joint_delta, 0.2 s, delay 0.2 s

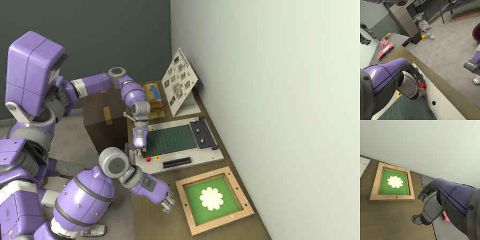R joints 124 64 -65 109 63 -97 60, 553 -322 190, 0 0 -100, 91 -41 0, 47, tips 15 16 124, 21 78 125, 4 78 126, -12 79 122. L joints 121 36 -90 105 106 -57 -35, 460 -8 33, 0 0 -100, 14 99 0, 11, tips 15 -33 124, 24 -60 125, 6 -59 125, -10 -43 56. Torso joints 291. Base. Camera 595 -591 822, 8 70 -71, 99 -11 0

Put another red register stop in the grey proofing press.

R500500500500500500500501t500500500i500500500m500500500r500499500 L500500500500500500500503t500502500i500498500m500498500r500500500
